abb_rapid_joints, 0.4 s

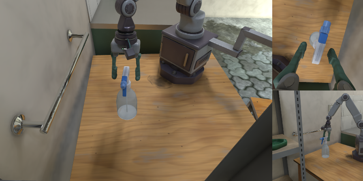R joints 2 27 121 16 26 -58, 387 10 952, 13 11 -99, 66 -75 0, 65. Camera 691 369 1353, -49 -50 -71, -72 69 1
MoveAbsJ [2.3,26.7,120.7,15.6,26.2,-57.6], vmax, fine, tool0;
g_MoveTo 65.0;

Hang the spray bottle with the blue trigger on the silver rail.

MoveAbsJ [2.3,26.9,120.9,15.8,25.8,-57.8], vmax, fine, tool0;
